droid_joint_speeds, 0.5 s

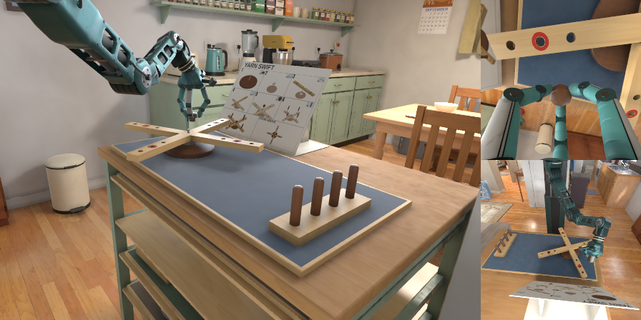R joints -33 50 65 -30 -87 -135, 596 275 91, 0 0 -100, -95 30 0, 30, tips 0 -24 152, 20 12 151, -20 11 152. Torso joints 640. Base. Camera -80 -650 332, 67 67 -34, 72 -70 4

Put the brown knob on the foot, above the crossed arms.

[0.00, 0.00, 0.01, 0.00, -0.01, 0.00, 0.90, 0.000, 0.000, 0.000, 0.000, -0.002, 0.000, 0.000, -0.002, 0.000, 0.097, 0.000, 0.000, 0.000]
